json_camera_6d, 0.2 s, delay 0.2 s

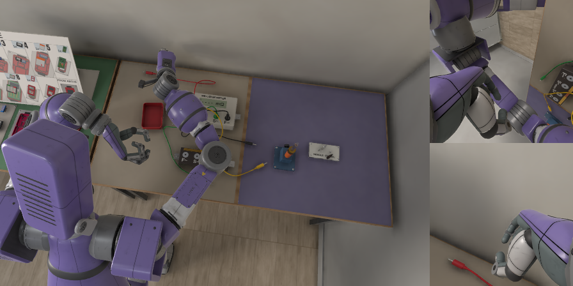R -207 -310 1132, -22 -10 97, 12 -99 -7, 10, tips 17 29 106, 18 65 108, 6 44 74, -10 40 66. L -188 8 853, 94 -2 35, 0 -100 -6, 10, tips 18 -29 107, 18 -65 108, 7 -43 74, -10 -40 66. Base. Camera 1068, 1 -33 -94
{"right": {"position": [-0.207, -0.310, 1.132], "rotation": [-0.970, -0.097, -0.225, 0.116, -0.990, -0.074], "gripper": 0.010, "thumb": [0.017, 0.029, 0.106], "index": [0.018, 0.065, 0.108], "middle": [0.006, 0.044, 0.074], "ring": [-0.010, 0.040, 0.066]}, "left": {"position": [-0.188, 0.008, 0.853], "rotation": [-0.351, -0.055, 0.935, -0.002, -0.998, -0.060], "gripper": 0.010, "thumb": [0.018, -0.029, 0.107], "index": [0.018, -0.065, 0.108], "middle": [0.007, -0.043, 0.074], "ring": [-0.010, -0.040, 0.066]}, "base": [0.000, 0.000, 0.000]}

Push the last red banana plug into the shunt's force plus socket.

{"right": {"position": [-0.246, -0.315, 1.184], "rotation": [-0.824, -0.397, -0.403, 0.396, -0.914, 0.090], "gripper": 0.010, "thumb": [0.017, 0.029, 0.107], "index": [0.017, 0.065, 0.108], "middle": [0.006, 0.044, 0.074], "ring": [-0.010, 0.039, 0.065]}, "left": {"position": [-0.188, 0.008, 0.853], "rotation": [-0.350, -0.055, 0.935, -0.002, -0.998, -0.059], "gripper": 0.010, "thumb": [0.018, -0.028, 0.107], "index": [0.017, -0.065, 0.108], "middle": [0.007, -0.043, 0.074], "ring": [-0.010, -0.040, 0.066]}, "base": [0.000, 0.000, 0.000]}
